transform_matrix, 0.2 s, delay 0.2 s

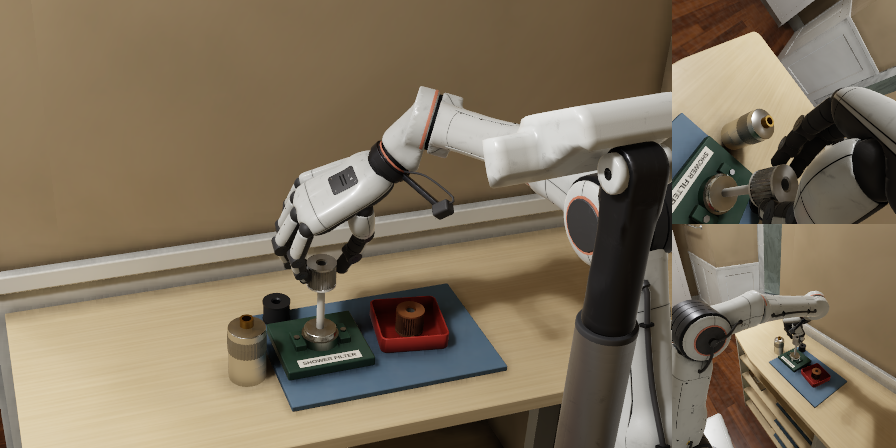R 620 260 172, 31 4 -95, -11 99 0, 37, tips 22 37 176, 30 95 178, 5 95 178, -17 89 173, -39 92 155. Base. Camera -756 547 1095, 84 -19 -52, -20 -98 3
matrix: -0.945 -0.110 0.307 0.620 -0.103 0.994 0.038 0.260 -0.309 0.004 -0.951 0.172; gripper: 0.037; thumb: 0.022 0.037 0.176; index: 0.030 0.095 0.178; middle: 0.005 0.095 0.178; ring: -0.017 0.089 0.173; little: -0.039 0.092 0.155
base: 0.000 0.000 0.000

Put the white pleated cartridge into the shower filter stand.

matrix: -0.947 -0.116 0.299 0.620 -0.106 0.993 0.050 0.260 -0.303 0.015 -0.953 0.156; gripper: 0.022; thumb: 0.023 0.052 0.173; index: 0.029 0.086 0.176; middle: 0.006 0.090 0.177
